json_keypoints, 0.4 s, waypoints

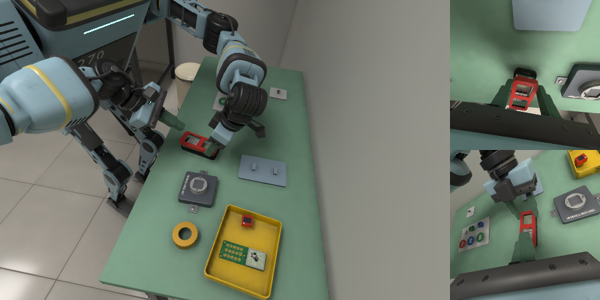R 451 -77 870, 58 44 -69, 34 -89 -30, 0. L 537 -34 803, -37 -4 -93, 14 -99 -1, 50. Base. Camera 761 -445 1313, -27 61 -75, 87 49 9
{"right": {"points": [381.5, -130.3, 952.1, 447.3, -68.0, 872.8, 454.0, -85.9, 866.9]}, "left": {"points": [580.5, -28.6, 914.4, 541.2, -68.2, 802.6, 531.8, 0.7, 803.2]}, "base": [0.0, 0.0, 0.000]}

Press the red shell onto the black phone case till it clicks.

{"right": {"points": [391.6, -121.5, 936.0, 457.4, -59.3, 856.7, 464.1, -77.1, 850.8]}, "left": {"points": [581.8, -26.1, 909.5, 542.2, -63.0, 797.7, 533.5, 0.5, 798.2]}, "base": [0.1, 0.1, 0.000]}
